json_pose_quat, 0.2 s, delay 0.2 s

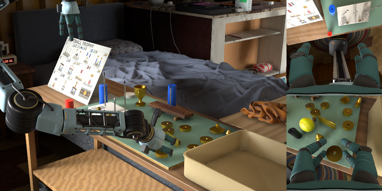R 589 -450 55, 68 39 -62, 50 -86 0, 33, tips 19 -26 131, 19 23 130, -19 29 132, -19 -29 131. L 468 97 350, 0 0 -100, 0 -100 0, 112, tips 19 66 131, 19 -66 131, -19 -66 131, -19 66 131. Base. Camera -50 -1554 654, 43 85 -31, 89 -46 0
{"right": {"position": [0.589, -0.450, 0.055], "rotation": [0.114, -0.870, -0.234, -0.419], "gripper": 0.033, "thumb": [0.019, -0.026, 0.131], "index": [0.019, 0.023, 0.130], "middle": [-0.019, 0.029, 0.132], "ring": [-0.019, -0.029, 0.131]}, "left": {"position": [0.468, 0.097, 0.350], "rotation": [0.001, -1.000, 0.000, 0.001], "gripper": 0.112, "thumb": [0.019, 0.066, 0.131], "index": [0.019, -0.066, 0.131], "middle": [-0.019, -0.066, 0.131], "ring": [-0.019, 0.066, 0.131]}, "base": [0.000, 0.000, 0.000]}

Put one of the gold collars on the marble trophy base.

{"right": {"position": [0.594, -0.376, 0.107], "rotation": [0.095, -0.879, -0.197, -0.423], "gripper": 0.038, "thumb": [0.019, -0.027, 0.132], "index": [0.019, 0.027, 0.131], "middle": [-0.019, 0.026, 0.131], "ring": [-0.019, -0.026, 0.130]}, "left": {"rotation": [0.000, -1.000, 0.000, 0.001]}}
